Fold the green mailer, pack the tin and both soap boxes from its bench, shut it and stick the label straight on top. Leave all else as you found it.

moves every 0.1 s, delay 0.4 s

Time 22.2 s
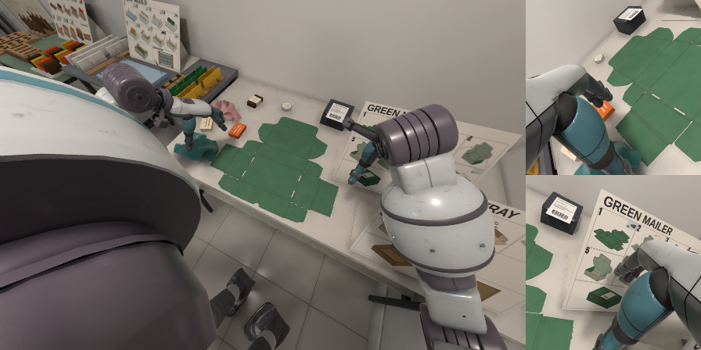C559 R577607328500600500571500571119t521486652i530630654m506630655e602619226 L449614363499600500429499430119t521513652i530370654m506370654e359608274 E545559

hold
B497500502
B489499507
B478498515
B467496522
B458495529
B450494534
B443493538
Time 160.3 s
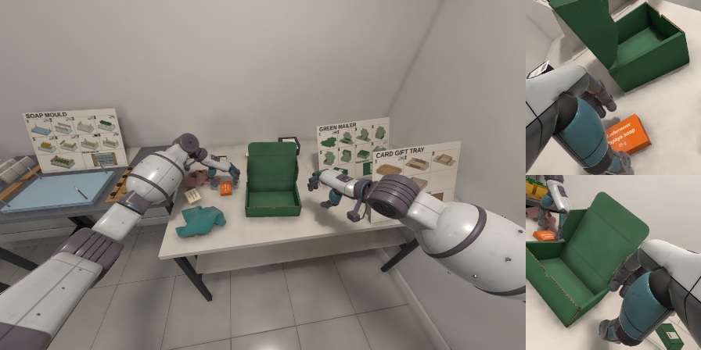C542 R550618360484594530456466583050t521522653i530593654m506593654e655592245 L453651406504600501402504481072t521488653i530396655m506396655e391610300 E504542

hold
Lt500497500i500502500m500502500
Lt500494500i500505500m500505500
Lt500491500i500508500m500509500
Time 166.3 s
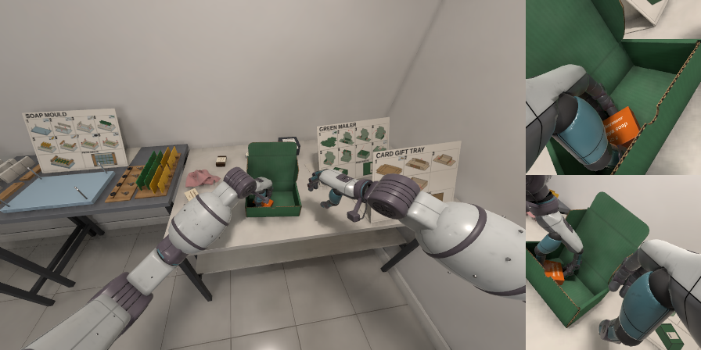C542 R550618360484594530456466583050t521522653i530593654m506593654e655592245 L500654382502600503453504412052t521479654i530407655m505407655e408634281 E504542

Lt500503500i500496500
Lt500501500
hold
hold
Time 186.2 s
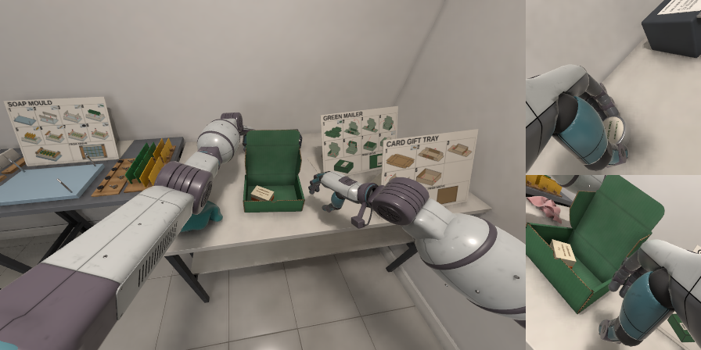C542 R550616355484594530456466583050t521522653i530593654m506593654e649602238 L478639471502600506473506404047t522476653i530410654m505408654e451578331 E504542

R500499500 L500499500
R500493500e497500499 L500491501e502493499
R500484500501500500500e494495498 L500481501501500500500e505481499
R500478500e493488497 L500474501e507468500
R500480499e494485497 L500478500e507463500
R500487499e495490498 L501489499e507468501
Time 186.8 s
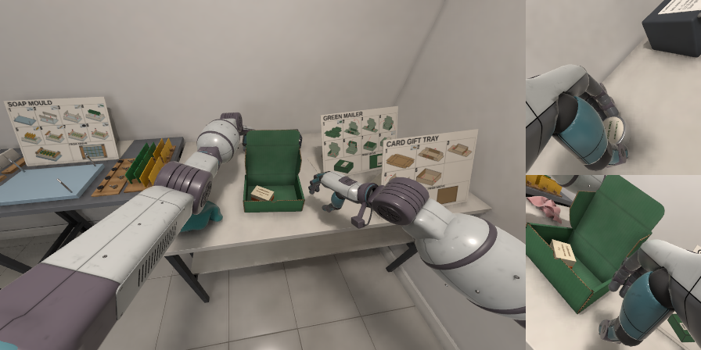C542 R550616355484594530456466583050t521522653i530593654m506593654e648602238 L478639471502600506473506404047t522476653i530410654m505408654e451578331 E504542

R500497500499500500500e495498498 L500501498e505483502
R500502500e497502499 L500506499499499500500e502495500
R500502500
Lt500481497m501507499
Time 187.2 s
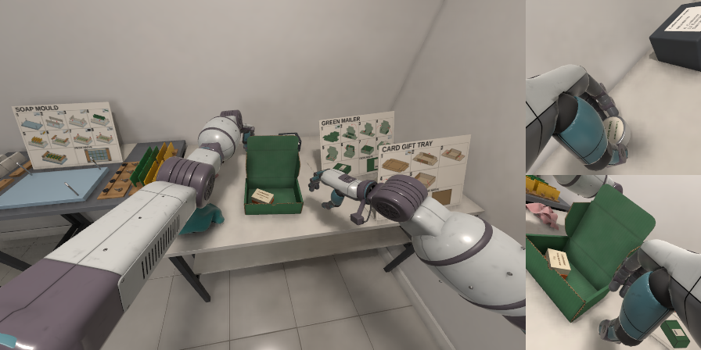C541 R550615358484594531456465583050t521522653i530593654m506593654e646606239 L478638474502600507473508404047t522476653i530410654m505408654e454572335 E504542

hold
L499498499
L495498494
L490496487
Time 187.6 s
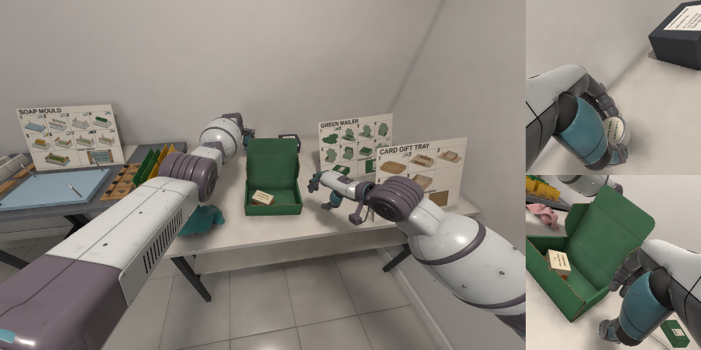C542 R550617358484594530456466583050t521522653i530593654m506593654e645608239 L478641474502600506474506404047t522476653i530410654m505409654e454572335 E504542

L487496483500501500500
L487494482
L488494482
L482492474501500500500
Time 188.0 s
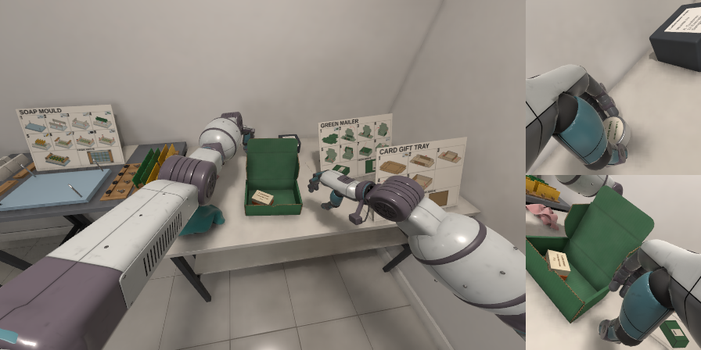C542 R550617358484594530456466583050t521522653i530593654m506593654e645608239 L477640472502600506474507404047t521476653i530410654m506408655e451583331 E504542

L474488464e467544472
L467487456500501499500e448538470
L467486455500501499500e446529470
L470488453500501499500e456527469
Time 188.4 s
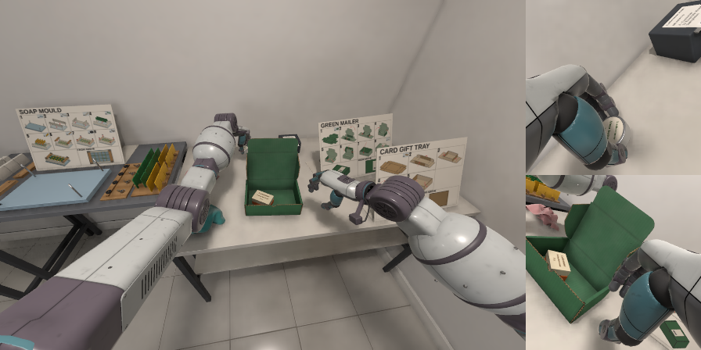C542 R550617358484594530456466583050t521522653i530593654m506593654e645608239 L471637465502600507473508404047t521476653i530410654m506408655e444599323 E504542

L475489451499502499500
L481490449499503499500
L485491448499504500500
L490494446499504500500
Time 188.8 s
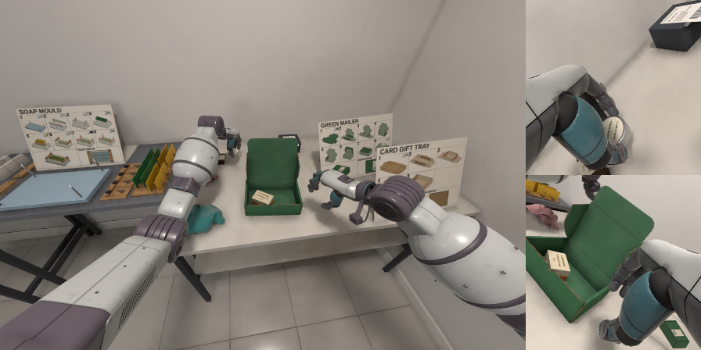C542 R550617358484594530456466583050t521522653i530593654m506593654e646608239 L458631446502599510473511404047t521476653i530410654m506408655e424615309 E504542

L496495444498505499500
L500497443498506499500
L501497444498506500500
L502498444498506500500
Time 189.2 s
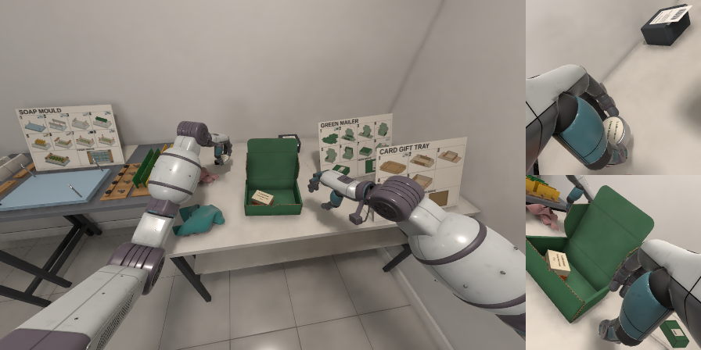C542 R550617358484594530456466583050t521522653i530593654m506593654e645608239 L450626424502599512469512406047t521476653i530410654m506408655e411626294 E504542

L501497444498505500500
L505498445498505500500t502481497m500508498e489513467
L511498446498505500500
L522498450498505500500
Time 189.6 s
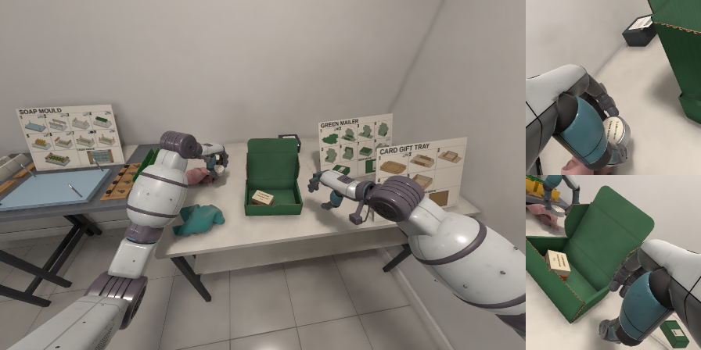C542 R550617358484594530456466583050t521522653i530593654m506593654e645608239 L450625399503599511461512409047t521476653i530410654m506408655e403633278 E504542

L531498455498504500500
L539499462498503500500
L545499468498503500500
L550500478e528509506
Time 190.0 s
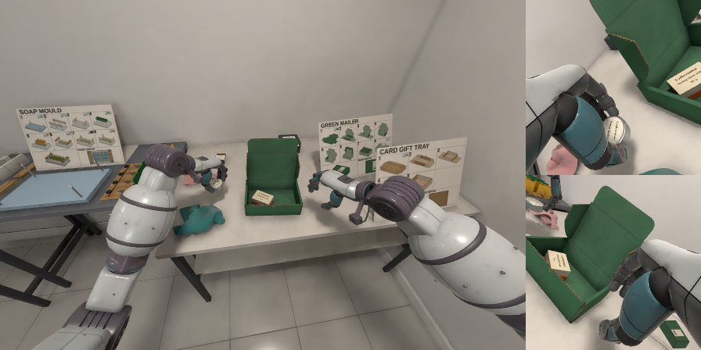C542 R550617358484594530456466583050t521522653i530593654m506593654e645608239 L454624376504599510455511412047t521476653i530410654m505408655e399639264 E504542

L553501490498501500500e536508513
L554502503
L553502514499500500500
L552503520499499500500
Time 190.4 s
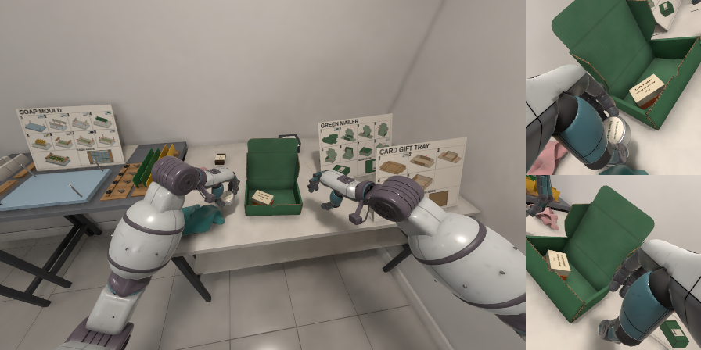C542 R550617358484594530456466583050t521522653i530593654m506593654e645608239 L471623360504600509451510413047t522476653i530410654m505408655e407643262 E504542

L551503522e534494528
L551503523500499500500e521487532
L550503523e510480537
L535502517500499499500e502483528
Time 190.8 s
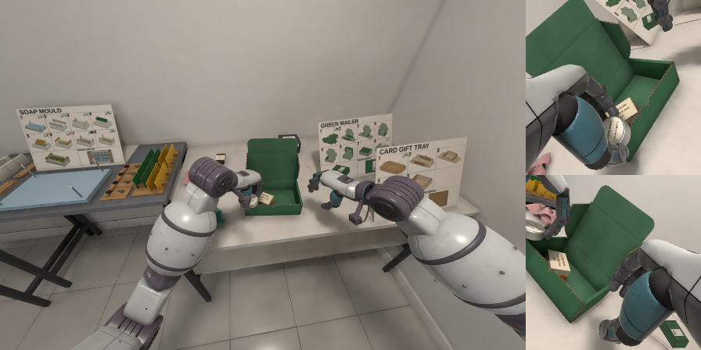C542 R550617358484594530456466583050t521522653i530593654m506593654e645608239 L495625363503600507451507413047t522476653i530410654m505408655e424643272 E504542

L514502507e498493511
L501500501
L498499499501500499500
hold
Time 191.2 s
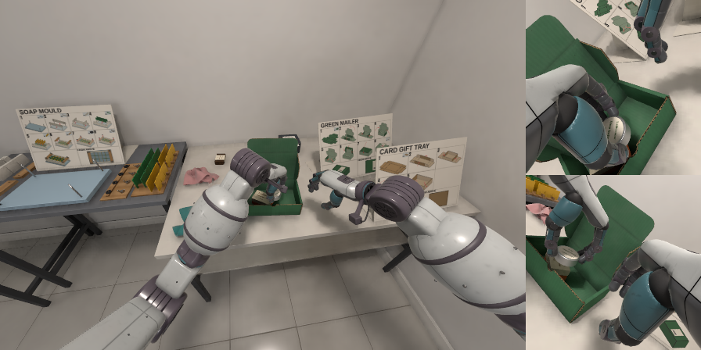C542 R550617358484594530456466583050t521522653i530593654m506593654e645608239 L516626372502600506452506412047t522476653i530410654m505408655e430636287 E504542

L500501501
L503510510
L508522520499500500500e502497505
L508527519e497496505
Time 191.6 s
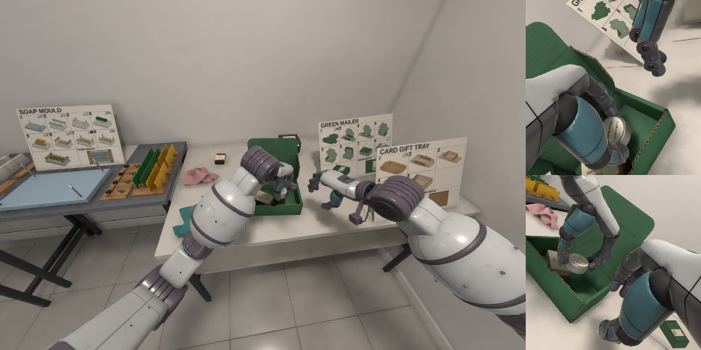C542 R550617358484594530456466583050t521522653i530593654m506593654e645608239 L518626373503600506453507412047t522476654i530410654m505408655e430636287 E504542

L504526511
L500524504
L500523500
L500523499
